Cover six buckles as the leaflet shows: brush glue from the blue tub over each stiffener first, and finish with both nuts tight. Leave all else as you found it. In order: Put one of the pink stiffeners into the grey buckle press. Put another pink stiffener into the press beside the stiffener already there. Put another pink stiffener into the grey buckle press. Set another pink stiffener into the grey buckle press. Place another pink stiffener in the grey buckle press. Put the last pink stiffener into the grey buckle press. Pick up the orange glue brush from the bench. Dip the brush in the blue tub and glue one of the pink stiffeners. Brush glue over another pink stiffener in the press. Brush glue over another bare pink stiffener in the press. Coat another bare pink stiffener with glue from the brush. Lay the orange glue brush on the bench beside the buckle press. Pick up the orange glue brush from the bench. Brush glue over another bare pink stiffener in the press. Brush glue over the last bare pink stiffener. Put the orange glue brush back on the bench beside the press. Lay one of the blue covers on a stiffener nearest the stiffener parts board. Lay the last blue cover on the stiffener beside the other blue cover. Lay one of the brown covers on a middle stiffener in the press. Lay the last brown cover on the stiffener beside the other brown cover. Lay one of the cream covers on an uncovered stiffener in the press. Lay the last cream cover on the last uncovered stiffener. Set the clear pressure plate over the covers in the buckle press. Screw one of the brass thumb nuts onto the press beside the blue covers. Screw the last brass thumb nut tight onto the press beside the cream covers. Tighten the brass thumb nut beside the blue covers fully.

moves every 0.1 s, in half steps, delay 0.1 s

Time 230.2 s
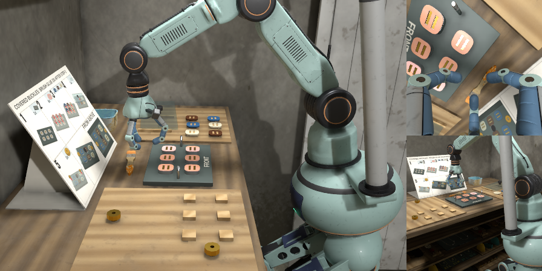C521 R463617530509600502401509489048t500468633i528516633m472516633e536515539

R500500500
hold
R496500500
R482500500
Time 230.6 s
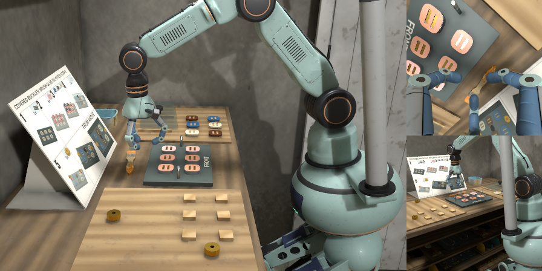C521 R463617530508600502401509488048t500468633i528516633m472516633e536515539

R464502501
R449516500
R442532501
R457546502
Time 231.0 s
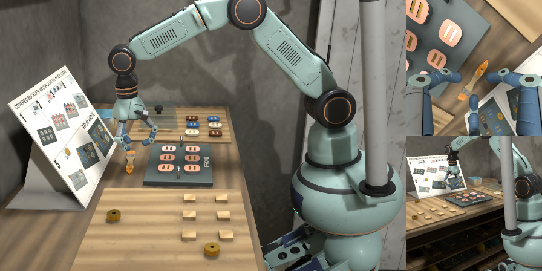C521 R455619530509600502401509488048t500468633i528516633m472516633e531520539

R480550499
R496540500m500501500
R500528500
R500516500
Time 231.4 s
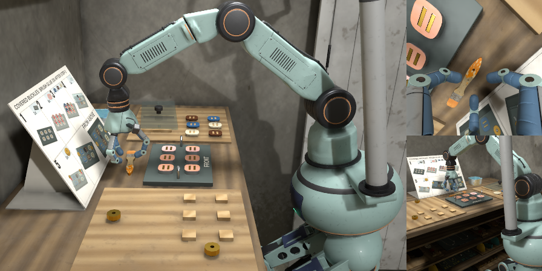C521 R450628530509600502401509488048t500468633i528516633m472516633e524528538

hold
hold
hold
R500514500
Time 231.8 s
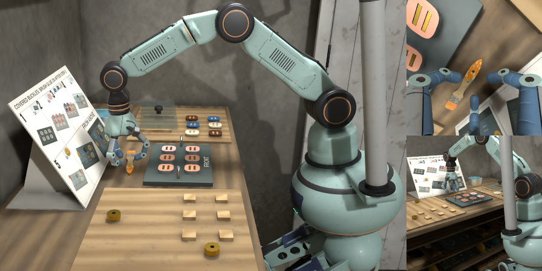C521 R451629530509600502401509488048t500468633i528516633m472516633e523529538

R499526502
R499528502
R497524501
R498520499499498502500
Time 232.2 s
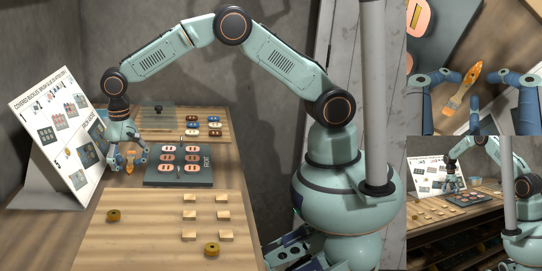C521 R450634530509600502401509488048t500468633i528516633m472516633e522530538

R500516500
R502508501500500500500
Rm499500501
hold
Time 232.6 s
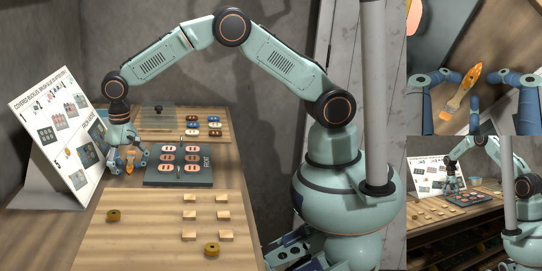C521 R450636530508600502401508488048t500468633i528516632m473516632e521531538

Ri500500501
Rt500505500i496498501m504497501
hold
Rt500504499i496498500
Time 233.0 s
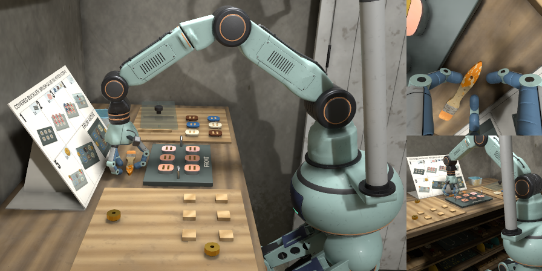C521 R450636530507600502401508488045t500470633i527515632m474515632e521531538

Rt500507499i496498500m504498500
Ri496498500m504498500
Rt500505500
Ri496498501m504498501
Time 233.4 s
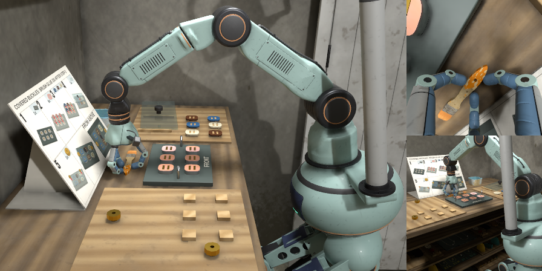C521 R450637530508600502401508488033t500477632i522513632m479513632e521531538

R500506500t500497500i501500501m503498501
R502512501m503498501
R502514501m504498501
R503516499
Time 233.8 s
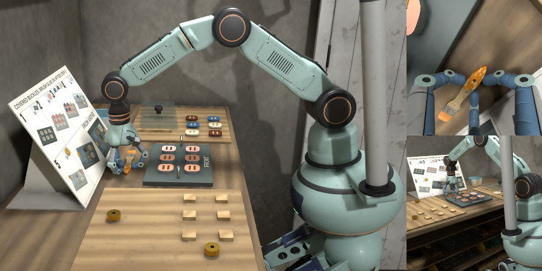C521 R450637530507600501401507488031t500475632i522512631m482510631e521532538

Rm503498501
R504516500m503499502
Rt500506498i495498499m504498498
R504516500t500512495i488494495m510495494
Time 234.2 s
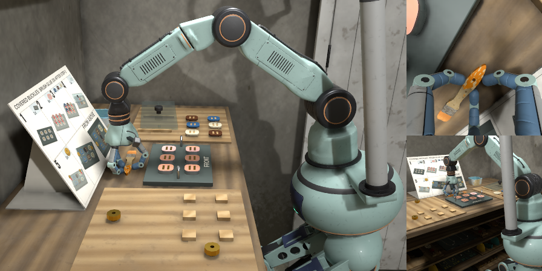C521 R450637530507600501401507488029t500474632i522512630m486508631e521532538

Rt500516492i483491490m514492489
R503516499t500513493i487492493m513491491
Rt500514494i492491495m511489492
Rt500513495i496491496m507488494
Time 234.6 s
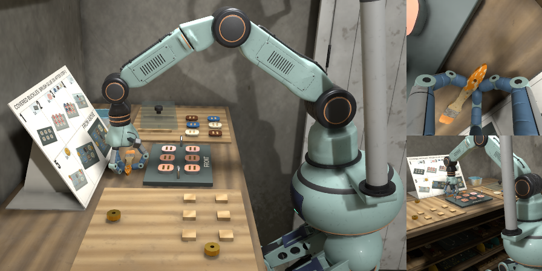C521 R451638530508600502401508488017t500478630i511511627m493510627e521532538

Ri497491497m506487495
hold
R501510498i497490496m505486494
R501494498
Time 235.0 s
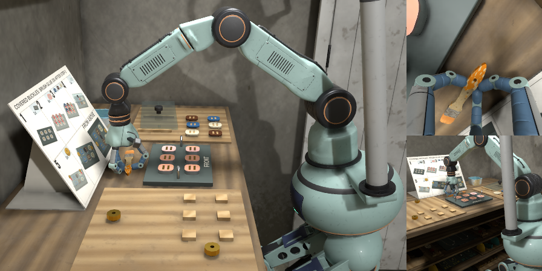C521 R450638530508600502401508488017t500478630i511510628m493510628e521532538

R503472499
R512438503493502501500
R528412507485504504500t500514492m504485491
R549406513471508506500
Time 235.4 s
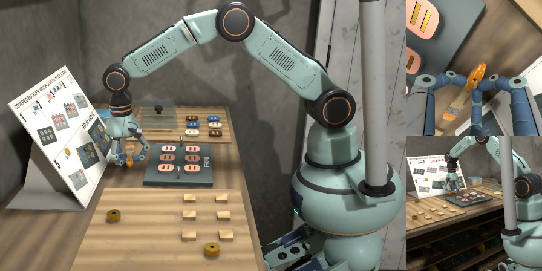C521 R452628531507600498401507489016t500478631i511510628m494510629e524528539

R568412520457512506500
R575418523452514508500i498490496m503484492
R575424520453514511500
R563450517460512510500
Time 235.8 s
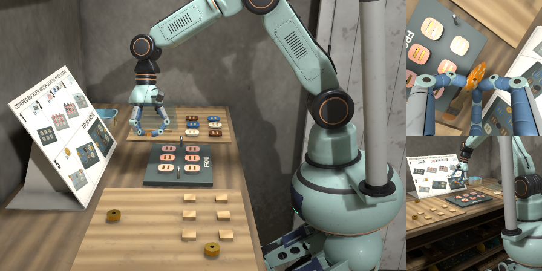C521 R467610534499595468400498497016t500478631i511510629m494509629e541511547

R548480512468508507500
R525508508483504503500i499490496m502483491
R507524503
R500520500499500497500
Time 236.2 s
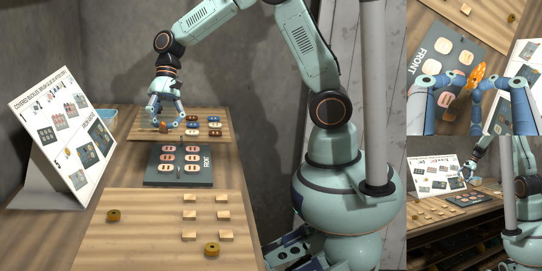C521 R475606536493587451400494503016t500478631i511510629m494509629e552504550

hold
hold
Ri501490496m501483491
R500502500
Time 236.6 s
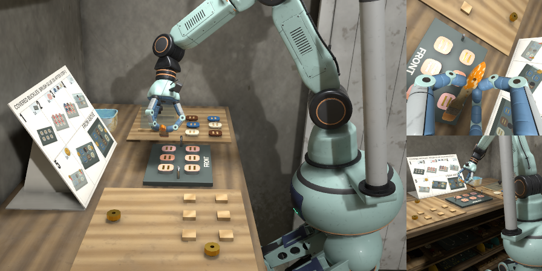C521 R475608535494587451400495503016t500477631i511510629m494509629e550505551

R500510504491502500500
R501518507485502499500
R501524503489502499500
R506524496i500490497m501484492
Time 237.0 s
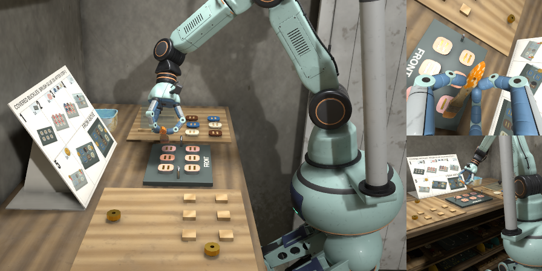C521 R475611536494583445400496505017t500477632i512509629m494509629e548506552

R533516496
R550506497
R501500498
R451500496
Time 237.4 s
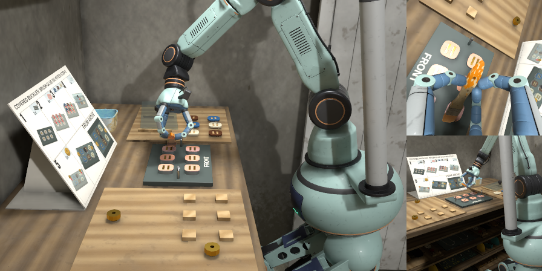C521 R482613535493583444400495505017t500477632i513508629m494508629e550505552

R489504495i500489496m501485493
R547504494
R514500494
R452502494
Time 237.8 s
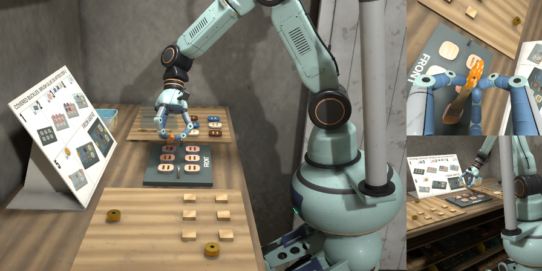C521 R482614534493583444400495505017t500477632i513508630m494508629e550505552

R484506492
R546504491
R516498490499500502500
R456500490
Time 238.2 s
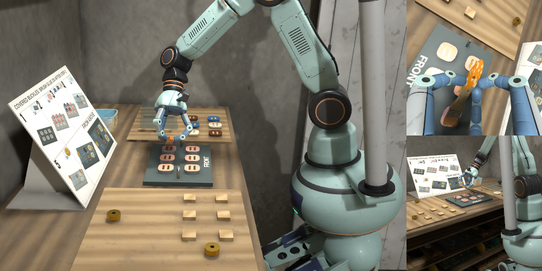C521 R482615533493583444400495505017t500477632i513508630m494508629e549506551

R485506490
R546504493
R514496494
R454498494
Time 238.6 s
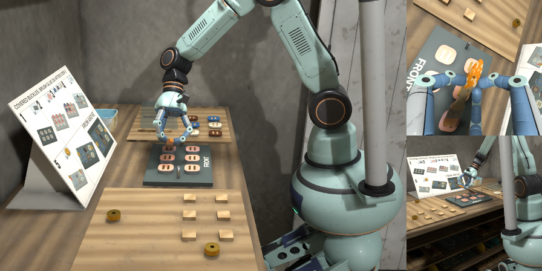C521 R482615531493583444400495505017t500477632i513508630m494508629e549506551

R486504493
R547502494
R517496493
R452498493i498490494m500485494
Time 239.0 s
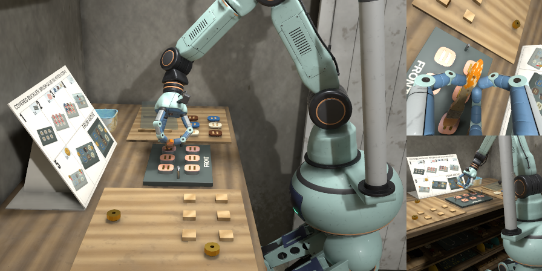C521 R482615529493583444400495505017t500477632i513508630m494508629e550505550

R481504493
R543502494
R517496493
R455498492
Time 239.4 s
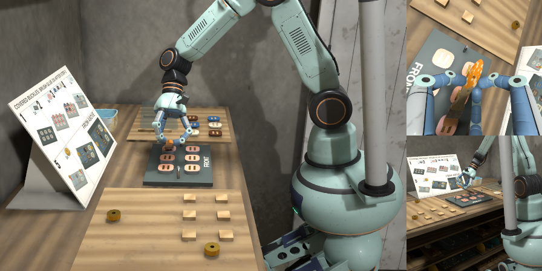C521 R482615528493583444400495505017t500477632i513508630m494508629e549505550

R484504492
R544502492
R517496493
R457498493
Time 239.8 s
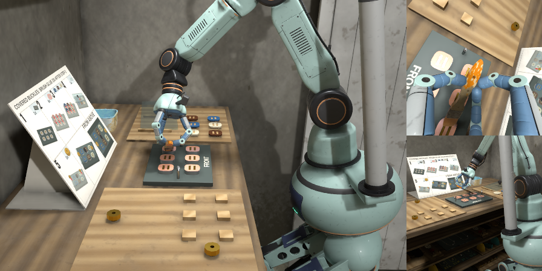C521 R481615526493583444400495505017t500477632i514508630m494508629e550505549

R484502492
R545500495
R515494496
R455496496
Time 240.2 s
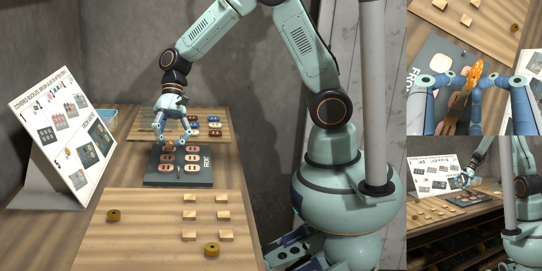C521 R481615525493583444400495505017t500477632i514508630m494508629e550505549

R485502495
R548500497
R530494499
R474494499
